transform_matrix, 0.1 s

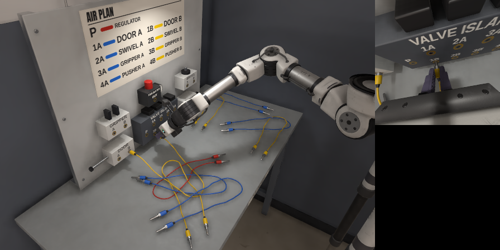R 890 138 901, 64 0 -76, 1 -100 0, 12. Base. Camera 289 804 1576, 47 -67 -57, -82 -57 0
matrix: 0.764 0.006 0.645 0.890 0.003 -1.000 0.005 0.138 0.645 -0.002 -0.764 0.901; gripper: 0.012
base: 0.000 0.000 0.000

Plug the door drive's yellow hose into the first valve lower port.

matrix: 0.758 0.004 0.652 0.906 0.002 -1.000 0.004 0.138 0.652 -0.001 -0.758 0.901; gripper: 0.000
